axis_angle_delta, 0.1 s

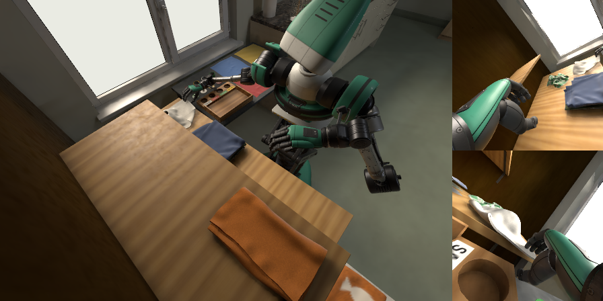R 227 -721 -7, 72 -10 -69, 68 -10 73, 48, tips 15 16 124, 21 78 125, 4 79 125, -12 79 122, -28 81 109. L 426 117 396, 24 -42 -88, -44 76 -48, 41, tips 15 -19 124, 21 -75 125, 4 -75 125, -13 -76 122, -28 -78 109. Base. Camera 824 287 949, -39 -43 -81, -69 73 -6

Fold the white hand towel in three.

right position: 0.0 -0.1 0.0; gripper: 4.5; thumb: 0.0 0.3 0.0; index: 0.0 -0.3 0.0; middle: 0.0 -0.2 0.0; ring: 0.0 -0.3 0.0; little: 0.0 -0.3 0.0
left position: 0.0 0.0 0.0; gripper: 4.1; thumb: 0.0 0.1 0.0; index: 0.0 0.0 0.0; middle: 0.0 0.0 0.0; ring: 0.0 0.0 0.0; little: 0.0 0.0 0.0
base: 0.0 0.0 0.0
